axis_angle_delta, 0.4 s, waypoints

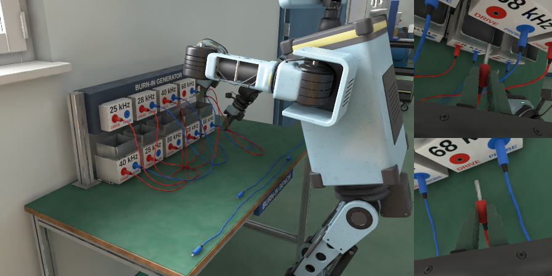R 568 -244 54, 48 21 -85, -2 -97 -25, 13. L 582 -81 250, 49 -30 -82, 2 -93 36, 13. Base. Camera -229 1217 624, 49 -80 -35, -85 -52 0

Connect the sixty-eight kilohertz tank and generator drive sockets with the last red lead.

right position: 0.4 1.7 -0.2; rotation: 0.02 -0.17 0.98 0.8; gripper: 0.0
left position: 1.1 0.0 -0.2; rotation: 0.07 -0.22 -0.97 0.6; gripper: 0.0
base: 0.0 0.0 0.0
